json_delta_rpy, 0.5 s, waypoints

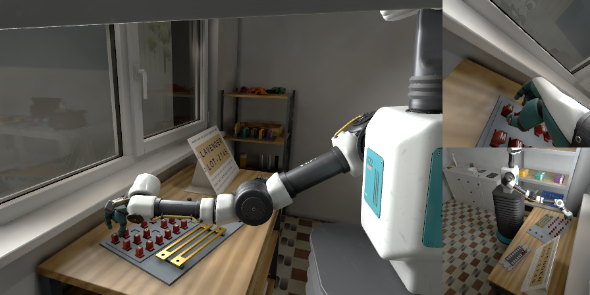R 753 -215 60, 18 -8 -98, 89 -40 20, 22, tips 15 21 125, 15 73 126, 6 43 74, -10 40 66, -21 39 59. Base. Camera 280 516 544, 17 -95 -25, -98 -18 2

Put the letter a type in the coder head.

{"arm": {"position": {"x": 0.3, "y": -1.8, "z": -0.5}, "thumb": {"thumb_x": -0.1, "thumb_y": -0.3, "thumb_z": 0.2}, "index": {"index_x": -0.1, "index_y": -0.1, "index_z": 0.0}, "middle": {"middle_x": -0.1, "middle_y": 0.2, "middle_z": -0.6}, "ring": {"ring_x": -0.1, "ring_y": -0.1, "ring_z": -0.1}, "little": {"little_x": 0.2, "little_y": 0.1, "little_z": -0.3}}, "base": {"forward": 0.0, "left": -0.2, "turn_left": 0.0}}
